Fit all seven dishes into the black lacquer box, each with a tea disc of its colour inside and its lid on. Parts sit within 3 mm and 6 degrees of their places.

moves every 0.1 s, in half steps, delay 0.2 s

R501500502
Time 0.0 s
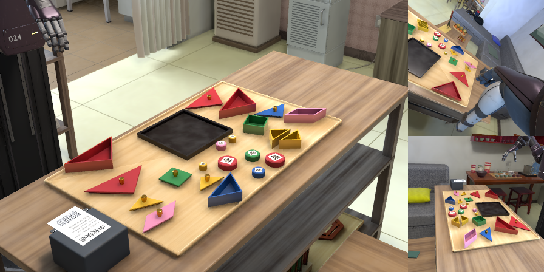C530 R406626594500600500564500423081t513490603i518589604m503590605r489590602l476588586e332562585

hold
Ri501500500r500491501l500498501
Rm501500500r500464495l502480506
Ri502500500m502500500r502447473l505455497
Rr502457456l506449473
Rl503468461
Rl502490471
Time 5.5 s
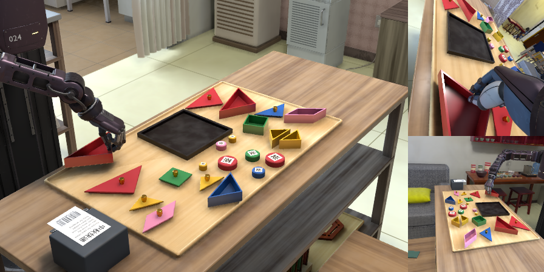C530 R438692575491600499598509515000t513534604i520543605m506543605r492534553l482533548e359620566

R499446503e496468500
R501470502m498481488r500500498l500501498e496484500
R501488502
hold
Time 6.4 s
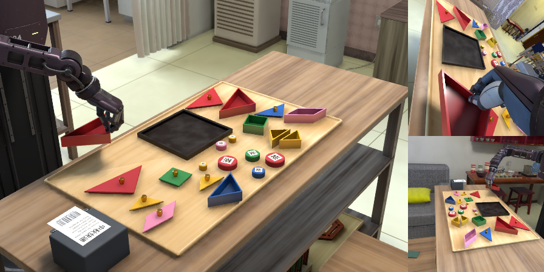C530 R439678575491600499598509515000t513534604i520543605m505543605r492534548l482535544e357611566

Rr500501499l500500499 B513531513
B517540517
B519548519
B522554522
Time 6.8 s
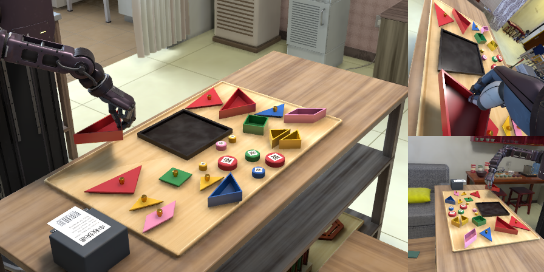C530 R449678580491600499598509517000t513534604i520543605m505543605r492535547l482535543e368611569

B523557523
B525560525
B524560525
B524558524
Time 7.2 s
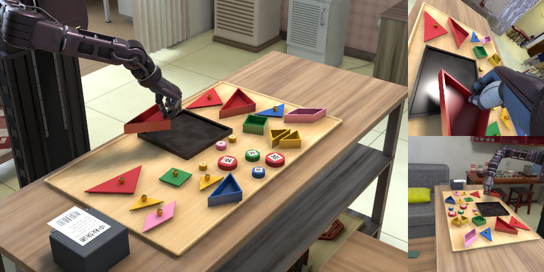C530 R475678592491600498597509523000t513534604i520543605m505543605r492535547l482535542e399611578

B522554522
B520549520
B517542517
B514532514
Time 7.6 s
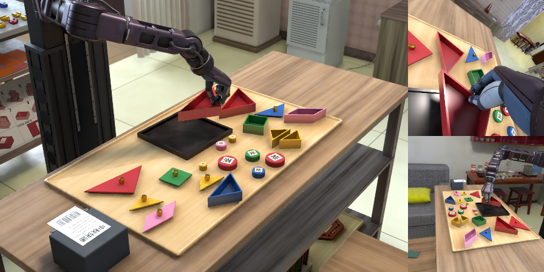C530 R511678613491600497595509531000t513534604i520543605m505543605r492535547l482535542e432611591

B510522510
B505513505
hold
hold
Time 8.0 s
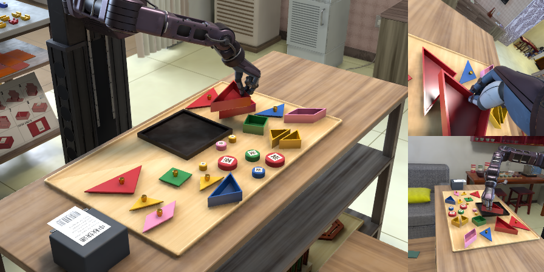C530 R530678626491600497593509535000t513534604i520543605m505543605r492535547l482535542e451611599

hold
hold
hold
hold
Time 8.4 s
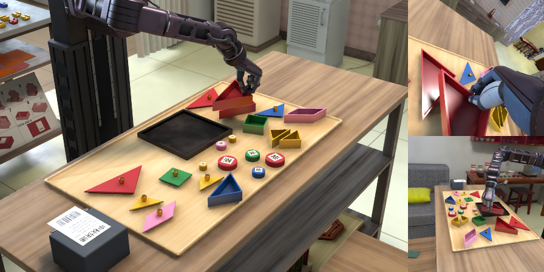C530 R530678626492600497593509535000t513534604i520543605m505543605r492535547l482535542e452611600

hold
hold
R471498497500506500500
R439498491500512500500
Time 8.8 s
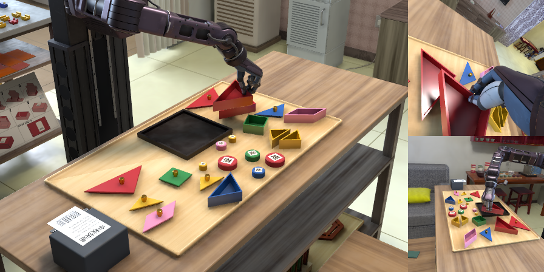C530 R530678626492600497593509535000t512534604i520543605m505543605r492535547l482535542e452611600

R406498483500516500500
R386498480498520501500
R373498480498524501500
R370500480501524502500
